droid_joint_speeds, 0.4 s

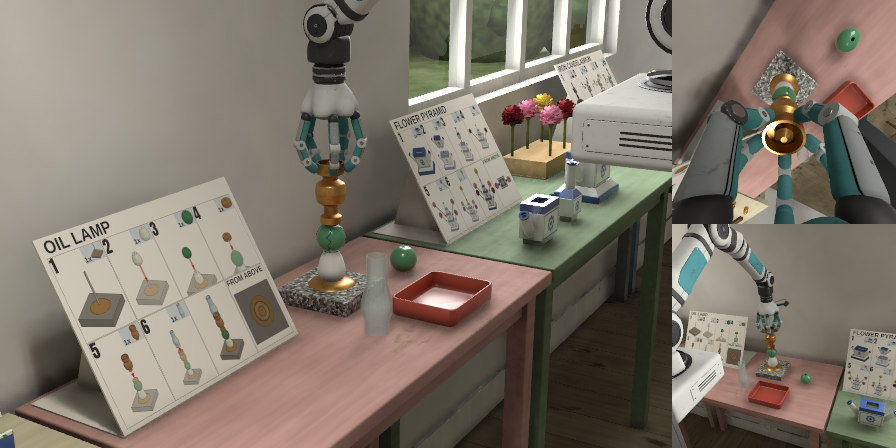R joints 1 50 82 0 48 -167, 684 -11 263, 0 0 -100, -97 25 0, 49, tips 0 -32 147, 31 -10 147, 19 26 148, -18 27 147, -31 -10 147. Torso joints 891. Camera -245 1483 687, 50 -81 -29, -85 -52 -1

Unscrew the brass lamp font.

[0.00, 0.00, 0.00, 0.00, 0.00, 0.87, 0.60, 0.000, -0.021, 0.000, 0.018, -0.007, 0.000, 0.014, 0.017, -0.002, -0.015, 0.016, 0.000, -0.017, -0.006, -0.002, 0.000]
